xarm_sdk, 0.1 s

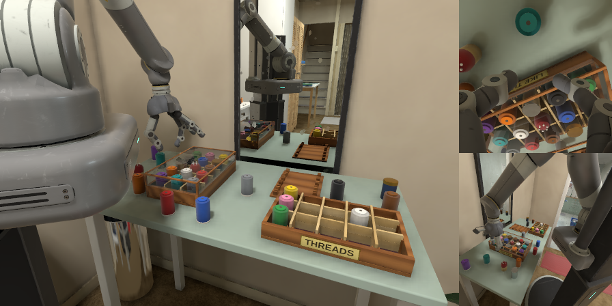R 221 523 113, 4 1 -100, 91 41 4, 45, tips 0 -35 175, 30 124 157, 0 33 178, -30 124 157. Base. Camera 222 -392 375, 23 92 -32, 97 -24 -1
arm.set_servo_cartesian([220.7, 522.9, 113.5, 177.4, 0.4, 114.1])
arm.set_gripper_position(249)
arm.move_thumb(0.0, -35.1, 175.5)
arm.move_index(30.3, 124.0, 157.4)
arm.move_middle(0.0, 32.8, 177.8)
arm.move_ring(-30.3, 124.1, 157.1)
base.move(0.0, 0.0, 0.0)

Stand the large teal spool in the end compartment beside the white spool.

arm.set_servo_cartesian([194.9, 560.3, 112.2, 177.5, 0.4, 115.6])
arm.set_gripper_position(252)
arm.move_thumb(0.0, -35.2, 175.4)
arm.move_index(30.3, 124.3, 157.1)
arm.move_middle(0.0, 33.2, 177.7)
arm.move_ring(-30.3, 124.2, 156.7)
